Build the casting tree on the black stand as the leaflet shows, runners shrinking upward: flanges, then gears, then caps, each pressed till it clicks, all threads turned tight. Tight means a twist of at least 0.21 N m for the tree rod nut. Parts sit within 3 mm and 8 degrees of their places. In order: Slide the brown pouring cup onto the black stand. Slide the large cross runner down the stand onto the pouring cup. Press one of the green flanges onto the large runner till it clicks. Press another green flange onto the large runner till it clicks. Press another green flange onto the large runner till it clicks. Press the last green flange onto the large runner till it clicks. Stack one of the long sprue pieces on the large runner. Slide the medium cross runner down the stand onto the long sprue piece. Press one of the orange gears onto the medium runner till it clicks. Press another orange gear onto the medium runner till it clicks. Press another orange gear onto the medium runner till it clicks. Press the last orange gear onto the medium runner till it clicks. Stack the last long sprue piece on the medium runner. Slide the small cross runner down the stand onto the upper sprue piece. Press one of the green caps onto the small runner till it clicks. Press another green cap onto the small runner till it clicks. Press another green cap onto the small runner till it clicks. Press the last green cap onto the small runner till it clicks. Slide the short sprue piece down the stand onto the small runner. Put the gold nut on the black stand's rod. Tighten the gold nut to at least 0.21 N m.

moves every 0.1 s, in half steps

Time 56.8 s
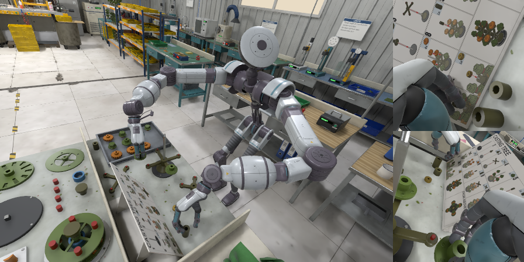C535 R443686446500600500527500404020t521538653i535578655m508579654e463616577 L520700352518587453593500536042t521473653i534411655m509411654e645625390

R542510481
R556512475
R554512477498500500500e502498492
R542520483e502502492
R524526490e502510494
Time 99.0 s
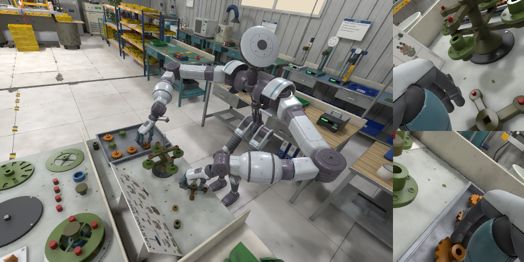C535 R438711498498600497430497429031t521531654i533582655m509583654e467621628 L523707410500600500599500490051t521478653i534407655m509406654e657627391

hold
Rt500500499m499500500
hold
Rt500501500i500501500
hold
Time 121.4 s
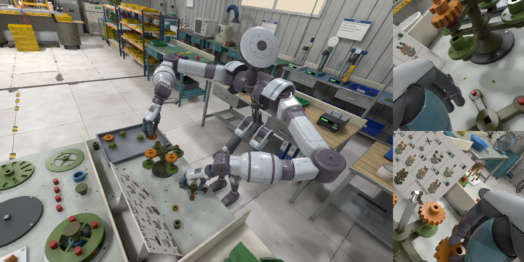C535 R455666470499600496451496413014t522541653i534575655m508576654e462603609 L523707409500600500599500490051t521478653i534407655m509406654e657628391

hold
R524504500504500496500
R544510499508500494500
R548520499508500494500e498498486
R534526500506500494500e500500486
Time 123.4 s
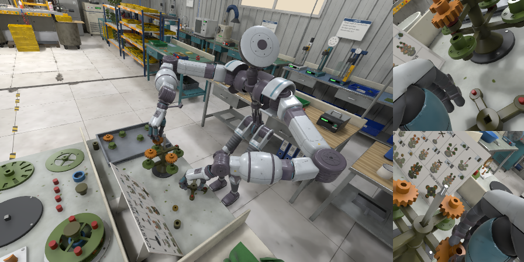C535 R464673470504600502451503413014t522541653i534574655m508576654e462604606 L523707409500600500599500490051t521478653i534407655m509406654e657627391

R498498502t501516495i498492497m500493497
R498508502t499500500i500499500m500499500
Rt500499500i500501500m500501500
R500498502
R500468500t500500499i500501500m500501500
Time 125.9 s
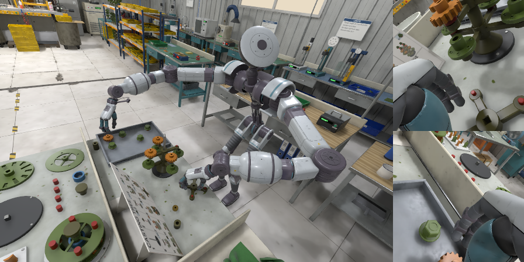C535 R375697509501600500466500406034t522531653i534585654m509586654e463624607 L523707410500600500599500490051t521478653i534407655m509406654e657627391

R436526529
R464514514502498502500
hold
hold
hold
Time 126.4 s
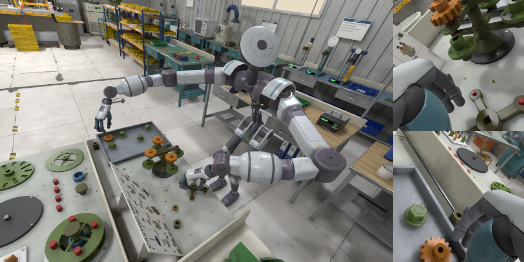C535 R366701513501600500467500406034t522531653i534585654m509586654e463627599 L523707409500600500599500490051t521478653i534407655m509406654e657627391

R500498500
hold
hold
R498500500
hold
hold
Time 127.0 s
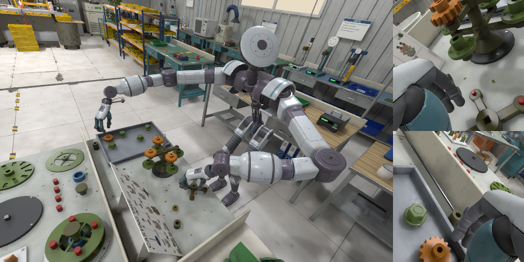C535 R365700513500600500467500406034t522531653i534585654m509586654e463627599 L523707409500600500599500490051t521478653i534407655m509406654e657627391

hold
R516510486496500502500t500502500i500498500m500497500e500500518
R530522474492500502500t500503500m500498500
R526540478494500502500t501512498i499494499m499494498
R510550492t500501500i500499500m500499500
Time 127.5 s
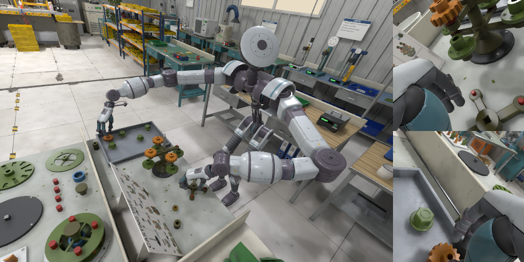C535 R369705510499600497467497406024t522537652i533581654m509582654e464629602 L523707410500600500599500490051t521478653i534407655m509406654e657627391

R500548498t500504499i500497499m500496499
R500538500t499495501i500502500m500502501
R498518500
Ri500502501
hold
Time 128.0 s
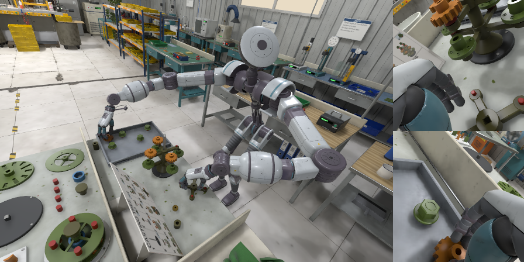C535 R369712510499600497467497406028t522534653i533583654m509583654e464633600 L523707409500600500599500490051t521478653i534407655m509406654e657627391

R500502500t500498501
hold
hold
Rt499498501
hold
hold
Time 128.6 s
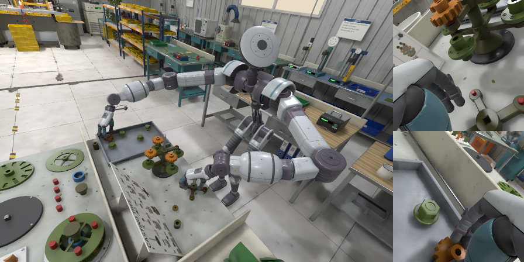C535 R370711509499600497467497406029t521533654i533582655m509583654e464633600 L523707409500600500599500490051t521478653i534407655m509406654e657627391

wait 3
Rt500505500i500497500m500497500
R500500500t500507499i500493500m500493500
R500502500i500490500m500490500
Rt500507499i500495500m500495500
Rt501500500i500499500m501500500
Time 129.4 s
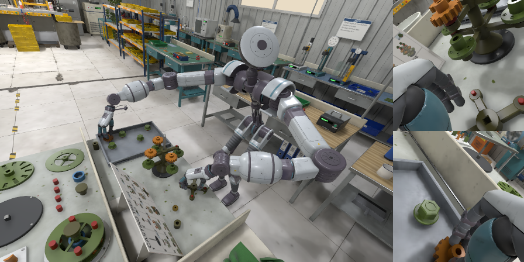C535 R370711509499600497467497406018t521538653i534576655m509576655e464633600 L523707409500600500599500490051t521478653i534407655m509406654e657627391

Rt501512497i499495498m500496498
Rt502523492i498489496m499490495
R500498500t503531488i497484494m498486493
R500474500
R506444500i498484494m499486494e494466524
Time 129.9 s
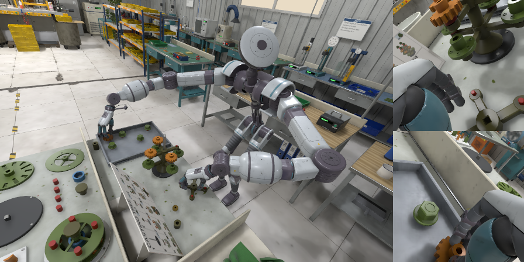C535 R370709509499600497467497406014t521541652i533576655m508575654e464632601 L523707409500600500599500490051t521478653i534407655m509406654e657627391

R528420498t504529489e495450552
R556416495e499446574
R582426493e505450586
R596438491e509456582
R604450489e513462576
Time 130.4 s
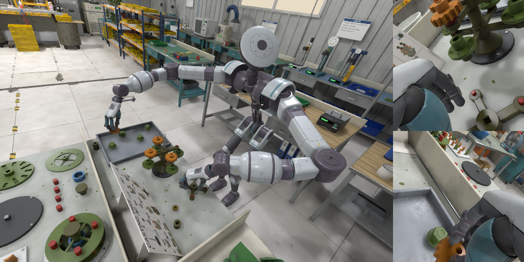C535 R387691508498600497467496406014t521541653i534575654m508575654e464620618 L523707410500600500599500490051t521478653i534407655m509406654e657627391

R604452489e513464566
R606452489e511466554
R606450487e513470548
R606454483e513474542
R604458481e510476532
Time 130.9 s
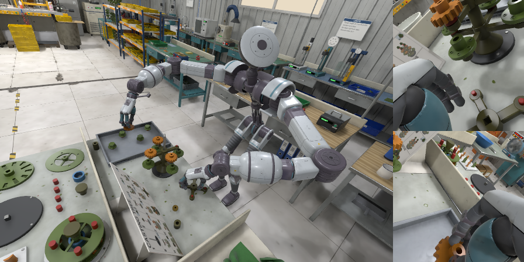C535 R413679504498600496467496406014t521541653i534575654m508575654e468611632 L523707410500600500599500490051t521478653i534407655m509406654e657627391

R606464479e508480526
R606460473e506480518
R608468473e502486506
R608468469e500486500
R608476467e498488494
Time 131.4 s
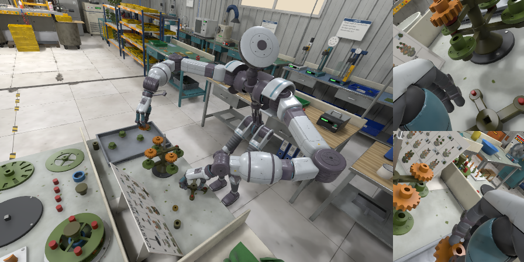C535 R440671498498600497467496406014t521541653i534575654m508575654e469607636 L523707410500600500599500490051t521478653i534407655m509406654e657628391

R608478463e494490482
R606476461e492488476
R608482461e490492470
R605480457e488490460
R603488453e485494446
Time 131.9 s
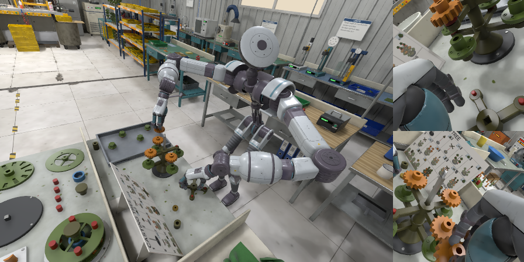C535 R466665488499600497467496406014t521541653i534575654m508575654e467604630 L523707409500600500599500490051t521478653i534407655m509406654e657627391

R597494443e481496436
R589500437e481498424
R573508441e483504428
R553504451e489502438
R528506472
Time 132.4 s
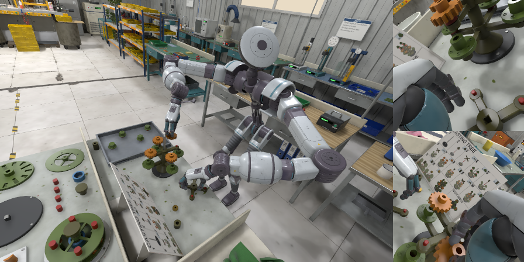C535 R485666474499600497467497406014t521541653i534575654m508575654e463604613 L523707409500600500599500490051t521478653i534407655m509406654e657627391

R510502490
hold
Ri496484494m500487494
hold
hold
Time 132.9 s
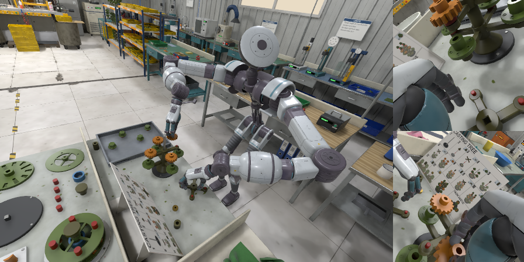C535 R485666474499600496467496406014t521541653i533575654m508575654e463605611 L523707410500600500599500490051t521478653i534407655m509406654e657627391

hold
R502502500
hold
hold
hold
R514504486500500498500
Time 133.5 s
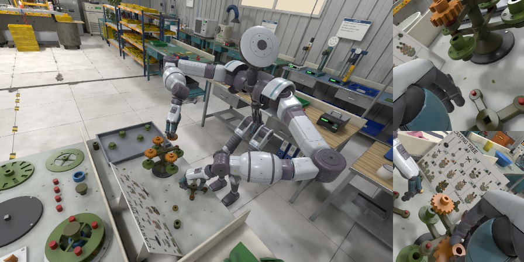C535 R486666474499600496467496406014t521541653i533575654m508575654e463605611 L523707409500600500599500490051t521478653i534407655m509406654e657627391

R530508472502500498500
R540514460502500498500
R538516460502500498500e495504446
R526522476e498506464
R512524492e498510488
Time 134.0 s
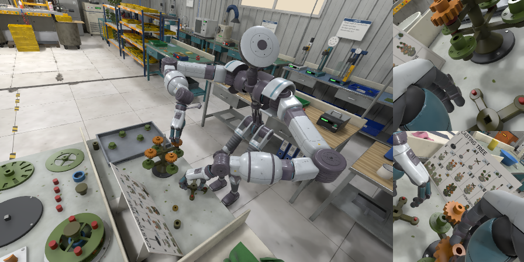C535 R493670466501600498467498406014t521541653i533575654m508575654e462606600 L523707409500600500599500490051t521478653i534407655m509406654e657627391

R502526500e500514496
R500522500
R500522500
R500524500
R498524500
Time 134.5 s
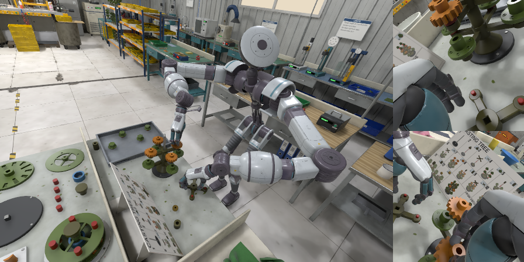C535 R494675466500600497467498406014t521540653i533575654m508575653e462609600 L523707410500600500599500490051t521478653i534407655m509406654e657627391

R498530500
R498530500
hold
R496514498502500498500
R496500500
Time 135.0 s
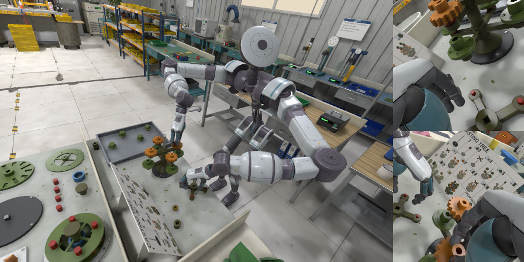C535 R494675466501600497467498406014t521540653i533575654m508575653e462610600 L523707410500600500599500490051t521478653i534407655m509406654e657627391

R496488500
R498480500
R500482500
R502488500
hold
hold
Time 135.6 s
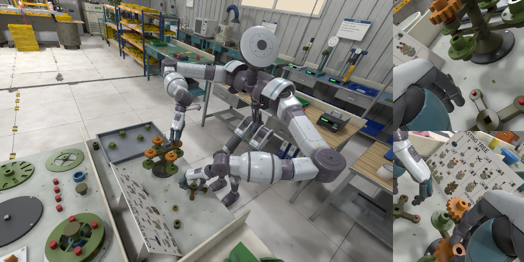C535 R493673466501600498467499406014t521541652i533576655m509575654e462609600 L523707409500600500599500490051t521478653i534407655m509406654e657627391

R502506500t503522493i499488496m500489495e500496498
R502514500t501508498i500496499m500496499
Rt500499500i500501500m500501500
R500496500
R500470500i499501500m500501500
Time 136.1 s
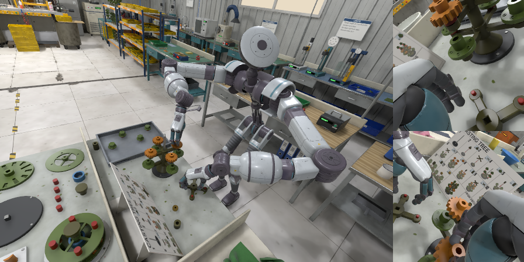C535 R494674466501600498467498406018t521539653i534577655m509576654e462608600 L523707410500600500599500490051t521478653i534407655m509406654e657627391

R496444506t500500499i499501500m500501500
R478436534t500497500i499502500m500502500e505464544
R455452561500500502500t500493500i500506500m500506500e509472572
R421478561502500506500t500490501i501509500m500510500e509486578
R397502543506500510500t500490501i501509500m500510500e507494556
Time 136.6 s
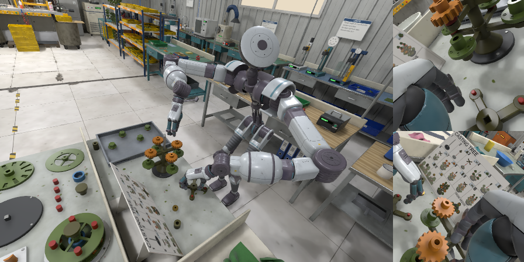C535 R485663475499600498467497406029t521533653i533583655m509583655e463603612 L523707410500600500599500490051t521478653i534407655m509406654e657628391

R382512527506500512500e506498536
R384514519506500514500e506498524
R384514519506500514500e504500518 Le500502502
R384512521506500516500e502500512
R384516525506502516500e502502514
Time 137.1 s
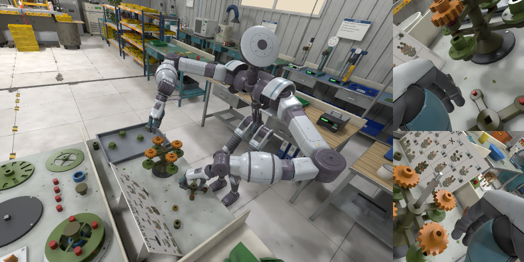C535 R458665480489599503467499405042t521527653i534589655m509589655e464602618 L523707409500600500600500490051t521478653i534407655m509406654e657628391

R382510521504502516500
R382514519504500514500
R386526519506500512500
R384524515504500512500e498504492
R386526513504500512500
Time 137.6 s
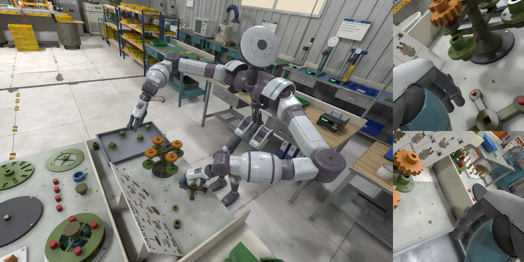C535 R426670486477597508467500406042t521527653i534589655m509589655e464604619 L523707409500600500599500490051t521478653i534407655m509406654e657628391

R386532511502500510500
R388538509502500508500
R386544507502502506500
R388548505500500506500e494524462
R390550503500500504500e493524452
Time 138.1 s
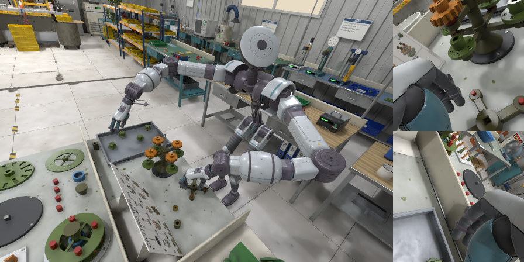C535 R400679489473596510467501406042t521527653i534589655m509589655e463608611 L523707410500600500599500490051t521478653i534407655m509406654e657628391

R392554501e495530446
R392552499e495536434
R394558499e497544426
R392556499e503550418
R396556499e507554402
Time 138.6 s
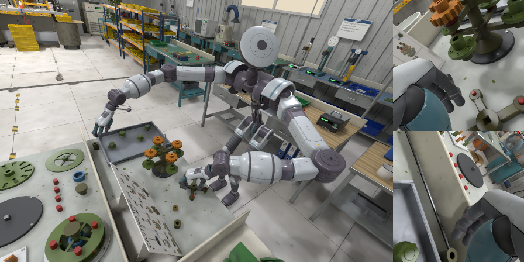C535 R370694489472596510467501405042t521527653i534589655m509590655e462618594 L523707410500600500599500490051t521478653i534407655m509406654e657628391

R412548499
R432536497
R462522498
R482510500500502504500
Rm499508502
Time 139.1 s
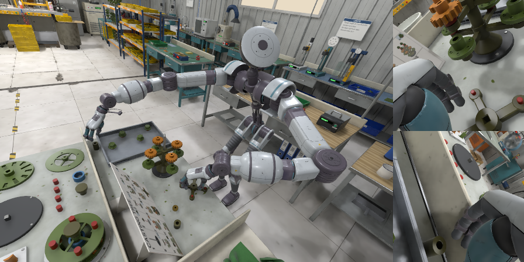C535 R357700490470595509469499405039t521527653i534589655m510583653e464627578 L524706410500600500599500490051t521478653i534407655m509406654e658628391

Rm499509502
R490510496m498511502
R498516488m498512502
R512526474m498513502
R516542468m497514502
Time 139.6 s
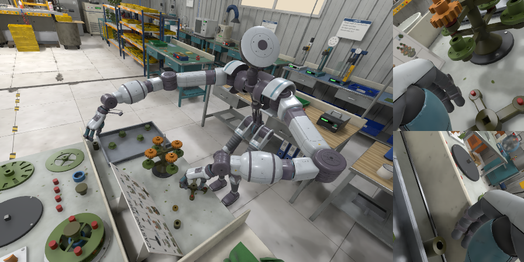C535 R357701490469595508469498405039t521527653i534589655m510583654e464627580 L523706410500600500599500490051t521478653i534407655m509406654e657628391

R512562472m498515502
R502566480m498516502
R496570484m498515501
R492570484m499514500
Rm499511500
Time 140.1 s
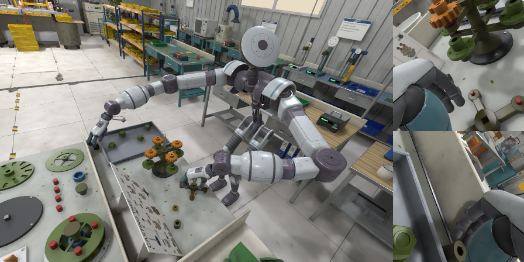C535 R361711487467594505469494405042t521526653i534589655m509588655e465633581 L523706410500600500599500490051t521478653i534407655m509406654e658628391

Rm499513500
hold
Rm499513500
R490516484
R490492486m498514500e499476452
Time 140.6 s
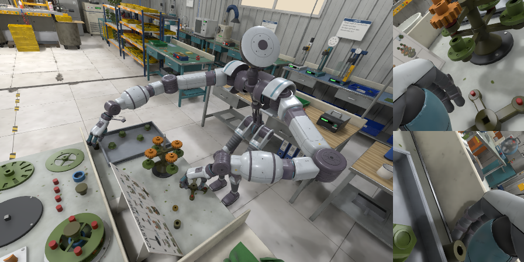C535 R360711487467594505469494405042t521526653i534589655m509589654e465633581 L524706410500600499599500490051t521478653i534407655m509406654e657628391

R488464486
R478446498m498513500
R472438506
R474452508
Rm496515501
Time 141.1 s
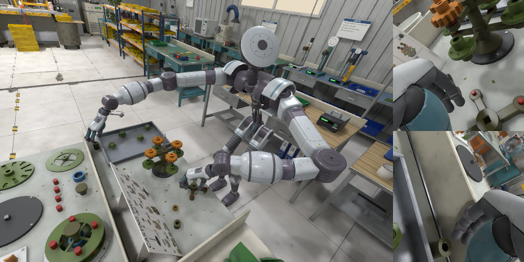C535 R358702490467594508471498404043t521527653i534589655m511590654e464627582 L523706410500600500600500490051t521478653i534407655m509406654e658628391

Rm495512501
hold
hold
R488504496502518494500m494511502
R490502500502526494500
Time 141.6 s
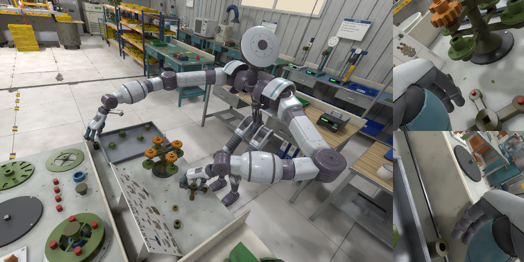C535 R358701490469595508469498405043t521527654i534589655m510591654e464626582 L523706410500600500599500490051t521478653i534407655m509406654e658628391

R488502500502524494500m494510502
hold
R486506496m495508501
Rm495508501
hold
Rm495508501
Rm496508501
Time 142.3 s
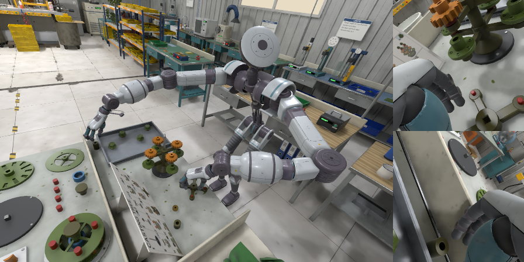C535 R359701490470595510462498407043t521527654i534589655m508590655e463625583 L523706410500600500599500490051t521478653i534407655m509406654e658628391

Rm496507501
hold
hold
R486506496
Rm497508502
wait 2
R498498500496522494500m498509501
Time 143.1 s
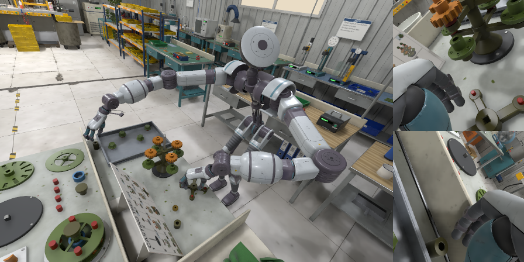C535 R358701490470595510462498408042t521527654i534589655m508589655e463625583 L523707410500600500599500490051t521478653i534407655m509406654e657628391

R510490504490534492500
R520482506484540490500m498508500e493460544
R530480506482540492500m499504500
R530480506480540494500m501497499
R526484504480538494500m503493499
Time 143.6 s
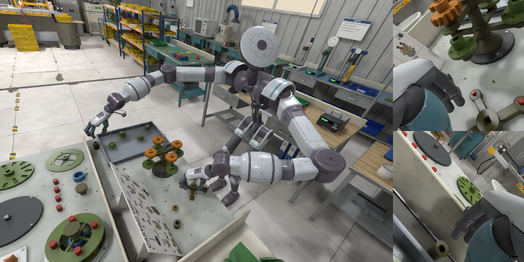C535 R364697492477597505434488426045t521527654i534589655m507595655e462617594 L523707409500600500599500490051t521478653i534407655m509406654e657628391

R516494502482538494500m502493499
R508500500482538494500
R502506498482538494500
R500506498482536496500e500508500
R500506496482536496500
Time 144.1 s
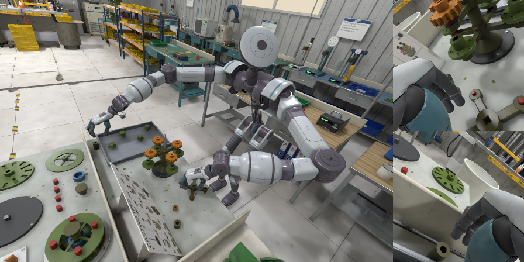C535 R365697492481598496413482454042t521527654i534589655m509590655e462619597 L523707410500600500599500490051t521478653i534407655m509406654e657628391

R498504496482536496500
R498506498482536496500
R496506498482536496500
R498508498482538496500
R498506498482538496500e502512486
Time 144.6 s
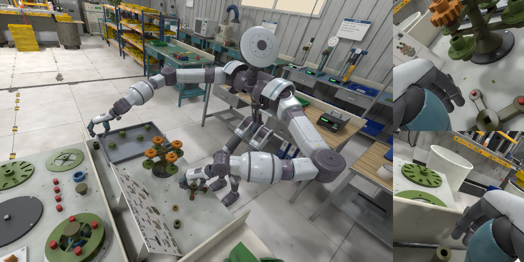C535 R365698490482597486403480487042t521527654i534589655m509590655e462623596 L523707410500600500599500490051t521478653i534407655m509406654e658628391

R500508498482536496500
R498506498482536498500
R500508498482536496500
R498506496482538496500
R498508496484538496500e504510474
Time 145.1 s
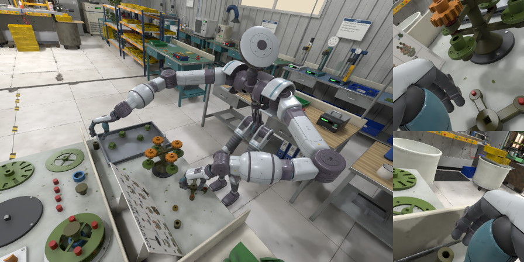C535 R364700490479595476404485522042t521527654i534589655m509590655e463627592 L523707410500600500599500490051t521478653i534407655m509406654e657628391

R500508496484536496500e502508472
R500504496482536496500
R500506498482536496500
R498508498482538496500
R498508498484536496500
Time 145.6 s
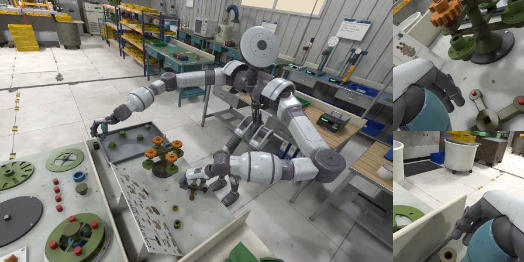C535 R364701489474591468416494553042t521527654i534589655m509590655e464630586 L523707410500600500599500490051t521478653i534407655m509406654e657628391

R500508496484534496500
R500504498486530496500
R502504496492520498500e504500480
hold
hold
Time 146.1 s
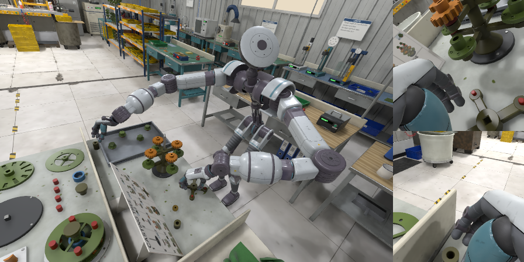C535 R364702488469589466426500567042t521527654i534589655m509590655e465632581 L523707409500600500599500490051t521478653i534407655m509406654e658628391

hold
hold
R484510494
R470520490
R474538490
R490550496
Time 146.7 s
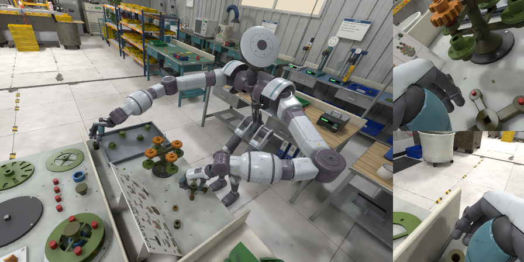C535 R360705487470589467426500567042t521527654i534589655m509590655e466634575 L523707409500600500599500490051t521478653i534407655m509406654e657628391

R500548500
R500534502
R500518500
hold
hold
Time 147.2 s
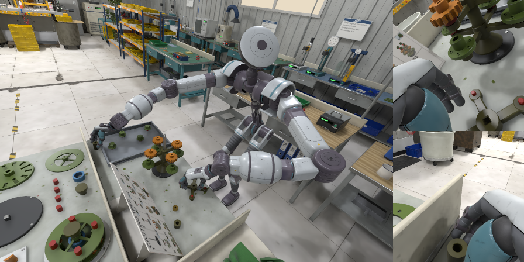C535 R360713487469589466426500567042t521527654i534589655m509590655e467638573 L523707410500600500599500490051t521478653i534407655m509406654e657628391

hold
hold
R498498502t500504500i500495500m501496500
Rt500507500i500493500m501493500
R500498500t500510500m500490500
Rt500505500i500493500m500494500
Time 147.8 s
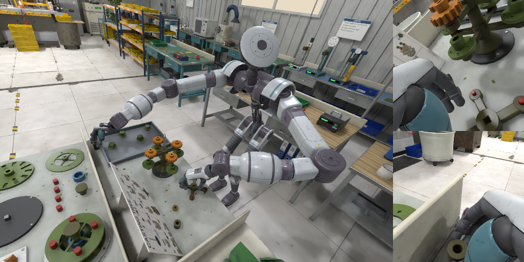C535 R359713487469589466426500567030t521533654i534583655m509583655e467638573 L523707409500600500599500490051t521478653i534407655m509406654e658628391

R500502500t500505500m500494500
R500498500t500506498i499496498m500497498
R500474498t502518495i499492497m499493497e496482508
R500444498t503527491i498488496m499489495e490464516
R506412496500496500500t503527491i498487496m499488495
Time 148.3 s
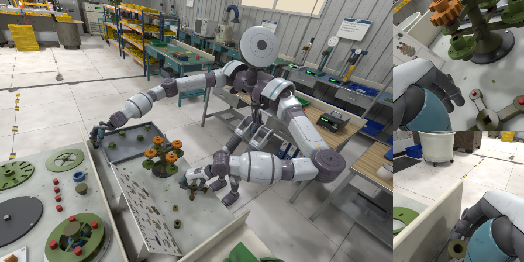C535 R359710486469589466426500567025t521535653i534581654m509581654e466635574 L523707409500600500599500490051t521478653i534407655m509406654e658628391

R522404496500490500500t502525492
R548412489500478500500t502520494i498489497m500490496
R570430483500468498500t502524492i498487496m500488495e487466580
R586448479500462498500t503527491i498486496m500487495e491470582
R588452477500460498500t503528490i498485495e495474576
